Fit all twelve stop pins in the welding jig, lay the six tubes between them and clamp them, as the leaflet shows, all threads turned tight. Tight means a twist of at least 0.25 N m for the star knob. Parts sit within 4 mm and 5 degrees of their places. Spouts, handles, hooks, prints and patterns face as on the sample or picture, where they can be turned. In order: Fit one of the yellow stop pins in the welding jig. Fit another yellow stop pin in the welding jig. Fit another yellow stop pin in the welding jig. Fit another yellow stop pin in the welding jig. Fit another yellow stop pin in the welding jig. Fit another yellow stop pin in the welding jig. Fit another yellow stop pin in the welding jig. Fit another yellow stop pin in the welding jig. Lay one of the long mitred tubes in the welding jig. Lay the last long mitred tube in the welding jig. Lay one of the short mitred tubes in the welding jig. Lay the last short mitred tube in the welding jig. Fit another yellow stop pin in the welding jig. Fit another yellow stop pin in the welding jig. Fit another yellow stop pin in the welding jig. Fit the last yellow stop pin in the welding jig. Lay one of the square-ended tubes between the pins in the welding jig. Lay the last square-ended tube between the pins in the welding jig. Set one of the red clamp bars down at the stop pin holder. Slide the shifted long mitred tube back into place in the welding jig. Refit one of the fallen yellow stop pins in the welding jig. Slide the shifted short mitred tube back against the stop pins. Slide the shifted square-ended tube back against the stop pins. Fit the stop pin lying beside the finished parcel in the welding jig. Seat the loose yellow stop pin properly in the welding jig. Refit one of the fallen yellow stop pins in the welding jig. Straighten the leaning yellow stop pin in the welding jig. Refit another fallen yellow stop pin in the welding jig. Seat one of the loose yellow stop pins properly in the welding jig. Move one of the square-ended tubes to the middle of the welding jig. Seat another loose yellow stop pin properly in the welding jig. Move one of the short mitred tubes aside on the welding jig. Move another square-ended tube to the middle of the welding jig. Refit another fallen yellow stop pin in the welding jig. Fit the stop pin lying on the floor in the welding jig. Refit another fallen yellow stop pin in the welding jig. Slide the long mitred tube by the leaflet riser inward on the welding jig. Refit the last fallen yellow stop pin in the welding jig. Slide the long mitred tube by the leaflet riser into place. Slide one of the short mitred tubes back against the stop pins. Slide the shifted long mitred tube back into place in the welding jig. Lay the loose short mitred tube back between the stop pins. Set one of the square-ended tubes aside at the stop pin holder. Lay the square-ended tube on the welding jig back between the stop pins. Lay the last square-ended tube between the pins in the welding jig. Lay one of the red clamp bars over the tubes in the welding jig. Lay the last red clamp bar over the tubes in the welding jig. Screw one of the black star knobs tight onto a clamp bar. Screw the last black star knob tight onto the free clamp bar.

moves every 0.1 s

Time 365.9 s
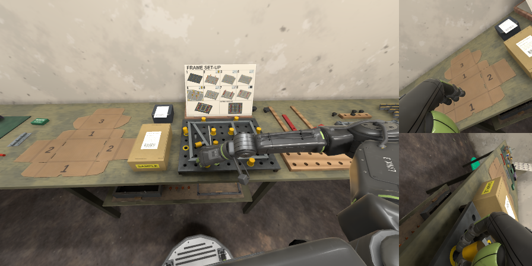C545 R510628331497591540401502488007t515538623i523557624m506562625r490542556l478542551e606561303 L382554281500600499517499401096t515512623i521394624m504394625r487393622l472396602e374544193 E490545

R501487500
R501489499
R500493499t498509497i500499500m500491496
Rm500492496
Rt498508498i500500501m500492497
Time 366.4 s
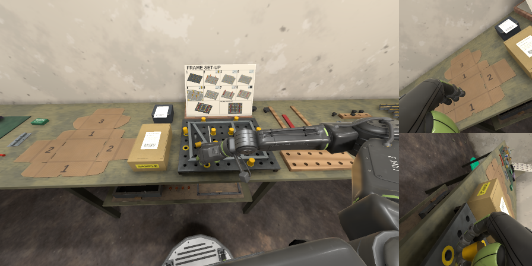C545 R509624331497591541401503488007t515538623i524557624m506562626r490542556l478542551e606559303 L382554281500600499517499401096t515512623i521394624m504394625r487393622l472396602e374544193 E490545

Rt498507498m500493497
Rt498506498
R502500499500500502500t498504498i500501499m500493497
R504502498501500505500t499502499i500502500m499494498
R506504497502500508500t499501500m499495498l500500501
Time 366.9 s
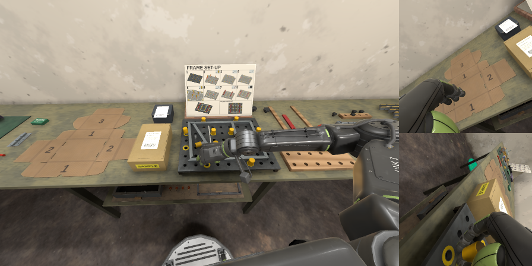C545 R510625331495591541401499488009t514536623i524558624m507562626r490542556l478542551e608560302 L382554281500600499517499401096t515512623i521394624m504394625r487393622l472396602e374544193 E490545

R506506497502500510500t500504499i499499500m499494498r500500501
R505507497502500508500t500508498i499497499m500492497
R503507498501500505500m500493497r500501500
R501508499r500501499l500500499
R501509500t500507498
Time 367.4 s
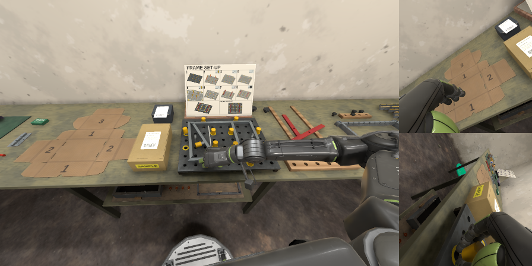C545 R511629330484589543401488488008t514536624i523557624m506561625r490543557l478542551e612564297 L382554281500600499517499401096t515512623i521394624m504394625r487393622l472396602e373544193 E490545

R500510500
R502513500t500506498i500501500
R503513501t501507498i501502501
Rt503509497i501501501m500494498
Rt504512497i501500501m500493498
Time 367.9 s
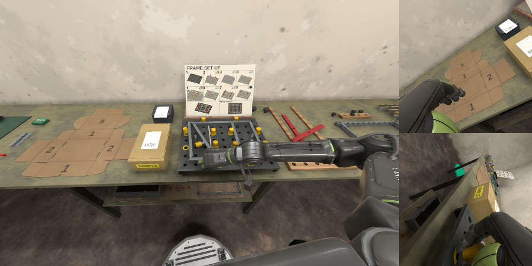C545 R510630331483588545402487487007t513536623i522554622m506561625r490543556l478542551e612565298 L382554281500600499517499401096t515512623i521394624m504394625r487393622l472396602e374544194 E490545

Rt504513496i500499501m500493497
hold
R504509501t503511497i500500501e498500502
R504505501e499497502
R504500501t502508498i501502501m500494498e500495501
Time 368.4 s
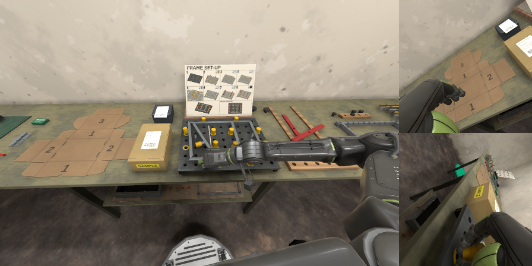C545 R510629330483588544402487488006t514537624i522554623m506561625r490543556l478542551e612564298 L382554281500600499517499401096t515512623i521394624m504394625r487393622l472396602e374544194 E490545

R503495501t502507498
R502491501t500505498m500495498
R501489500t499503499m500496498l501500501
R501493499t498502499r500499501
Rl501499502
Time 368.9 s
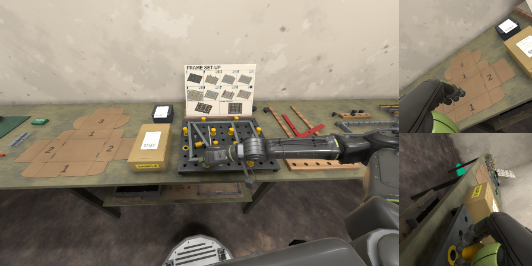C545 R511626330484589543401488488008t515536624i523556624m507562625r490543556l478542551e612562297 L382554281500600499517499401096t515512623i521394624m504394625r487393622l472396602e373544193 E490545

Rt499504499r500499501
Rt499506499
Rt500507498i499499499m499495498r500501499l500501499
R500499500498500500500
R500500500495499499500m500495499
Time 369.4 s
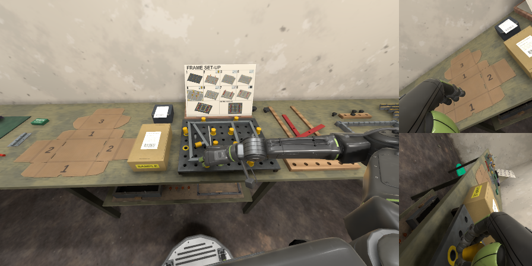C545 R511626330484589543401488488007t515537624i523556624m506562625r490543557l478542552e612561297 L382554281500600499517499401096t515512623i521394624m504394625r487393622l472396602e373544193 E490545

R499501501490499498500t499505499
R499501503486498498500t499507498i500497500m500494498
R498501504484498497500
R498500503485498497500t499506498i500498500
R498500501488499498500t499504499i500501500m500496498
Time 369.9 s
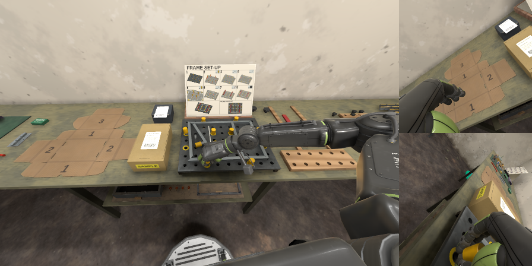C545 R510628331488597520401490487007t514536624i523555624m506561626r490543556l478542551e606555304 L382554281500600499517499401096t515512623i521394624m504394625r487393622l472396602e374544193 E490545

R500500500492499499500t499502499r500499501l501499501
R501499499496500500500t499501500i500502501m500497499r500499502l501499502
Rm500497499r500499503l501499503
Rt499503499r500499503
Rt500503499i501501500l500499502
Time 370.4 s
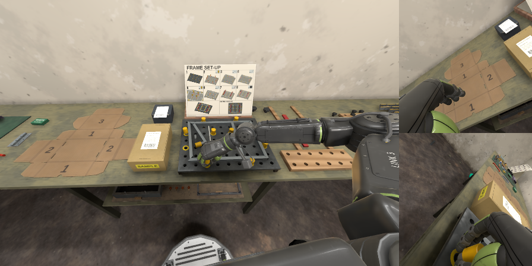C545 R510628330488599512401490488010t514535624i523557625m507562626r490542559l479541554e605556305 L382554281500600499517499401096t515512623i521394624m504394625r487393622l472396602e373544193 E490545

Rt500502499m500498499r500499502l500499502
R500500499t500501500i501502500r500499502
R500502499i500501500l501500502
R500503499t500503499m500497499
R501502500t500504499i500499500l501500500
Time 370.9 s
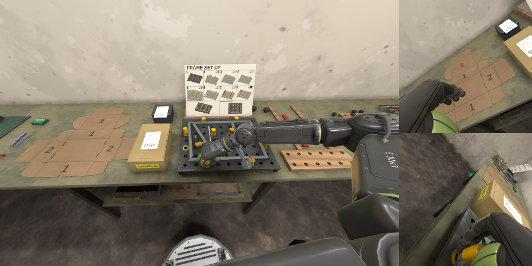C545 R510629330488599513401490488011t514534624i524559625m507562626r490541562l479540556e604557305 L382554281500600499517499401096t515512623i521394624m504394625r487393622l472396602e374544193 E490545

R501501500
Ri500499500r500501499l500500499
hold
hold
Rt500501500m500498500
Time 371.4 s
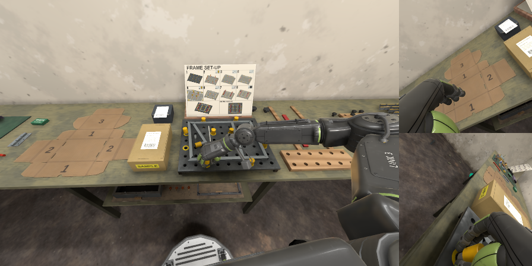C545 R510629331488599513401490488010t514535624i524558625m507562626r490541561l479540556e604557305 L382554281500600499517499401096t515512623i521394624m504394625r487393622l472396602e373544193 E490545

Rt499500500m500499500r500499501
Rt500498500i500503500m500502500
Rt500495500i500505500m500504499
Rt500495500i500506500m500505499
Rt500495500
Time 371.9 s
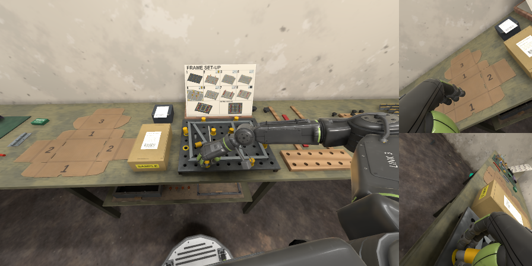C545 R510629331488599513401490488015t514534624i524562625m507566626r490540562l479540556e604557305 L382554281500600499517499401096t515512623i521394624m504394625r487393622l472396602e374544193 E490545

Rt500495501
Rt500495501
Rt500495501
Rt500494501m500499500
hold
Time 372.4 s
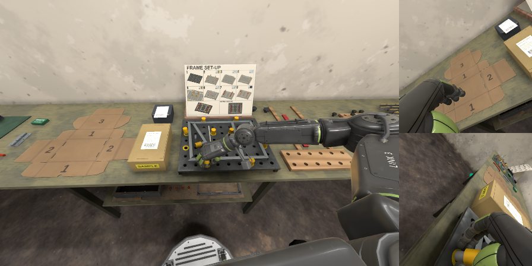C545 R509629331488599513401490488020t514531624i524564625m507568626r490540562l479540556e604557305 L382554281500600499517499401096t515512623i521394624m504394625r487393622l472396602e374544193 E490545

hold
Rt501495501
Rt501495501
Rt501495501
Rt501488501i500506500m500505500r500500501l500500501
